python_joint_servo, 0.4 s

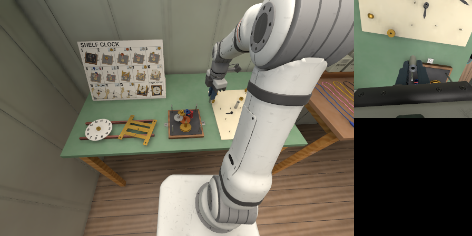R joints 3 15 113 0 52 71, 518 -22 127, 1 0 -100, -96 -29 0, 16. Torso joints 410. Camera -2 150 625, 60 0 -80, 0 -100 0
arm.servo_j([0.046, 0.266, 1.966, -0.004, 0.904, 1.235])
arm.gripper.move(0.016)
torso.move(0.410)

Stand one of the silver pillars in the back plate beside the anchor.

arm.servo_j([-0.101, 0.232, 1.975, -0.004, 0.936, 1.315])
arm.gripper.move(0.000)
